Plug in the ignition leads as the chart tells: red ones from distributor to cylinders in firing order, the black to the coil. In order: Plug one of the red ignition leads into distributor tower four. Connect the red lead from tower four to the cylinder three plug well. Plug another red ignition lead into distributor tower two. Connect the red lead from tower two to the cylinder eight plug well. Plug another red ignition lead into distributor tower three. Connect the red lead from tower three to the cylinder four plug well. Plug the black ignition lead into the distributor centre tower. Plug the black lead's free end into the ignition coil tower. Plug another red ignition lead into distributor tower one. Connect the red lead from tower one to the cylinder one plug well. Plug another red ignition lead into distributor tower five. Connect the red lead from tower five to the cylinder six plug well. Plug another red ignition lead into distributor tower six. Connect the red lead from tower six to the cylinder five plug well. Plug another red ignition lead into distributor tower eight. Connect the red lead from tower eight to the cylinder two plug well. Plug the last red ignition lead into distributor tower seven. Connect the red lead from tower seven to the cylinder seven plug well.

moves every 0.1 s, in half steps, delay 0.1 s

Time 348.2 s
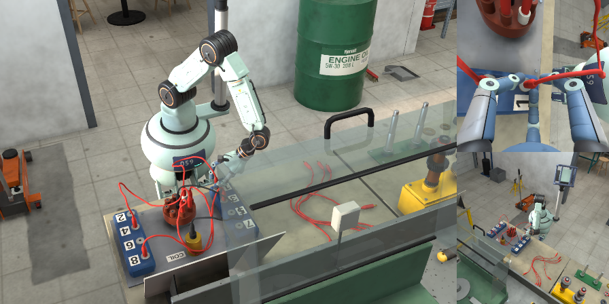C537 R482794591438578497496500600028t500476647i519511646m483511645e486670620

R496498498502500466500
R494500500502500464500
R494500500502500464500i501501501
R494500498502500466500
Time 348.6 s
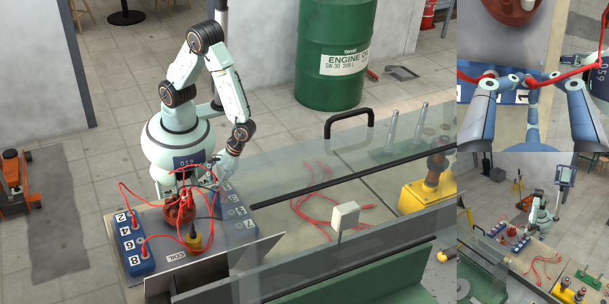C537 R482794591461592498496500600031t500476647i520511646m480512646e475661623

R496502498502500466500i502501501
R496502500501500468500
R496502500501500474500i501500500
R496502500501500478500
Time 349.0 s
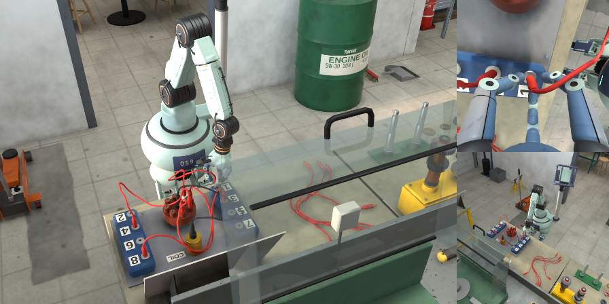C537 R481794591486599499496500600032t500476647i521512647m479512646e466657626

R496502500501500482500
R498502498501500488500
R498502498500500494500i501499499
hold
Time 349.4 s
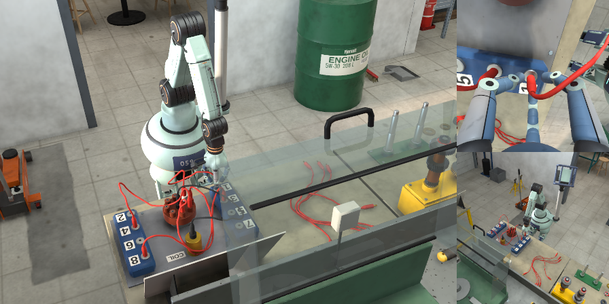C537 R481795591499600500496500600032t500476647i521513647m479512646e462656626

R500500502
hold
hold
hold
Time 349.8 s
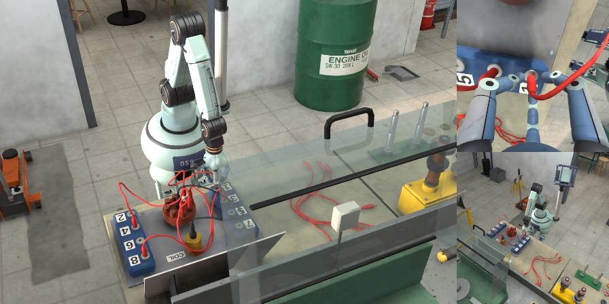C537 R481795591500600499496501600032t500476647i521512646m479512646e462655627

R502500502t500504500i498499501m502498501
R504500504t500506500i491495501m509495501
R504500502m506496500
Rt500506500i495497500m506497500
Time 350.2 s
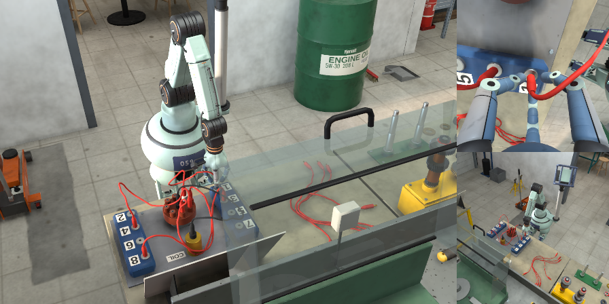C537 R482795591500600499496501600028t500479647i520511647m481511647e462655627

Rt500504499i495498498m505497498
Rt500513494i487492492m515491492
Rt500519490i478487485m523487485
Rt500517491i482489488m518490488
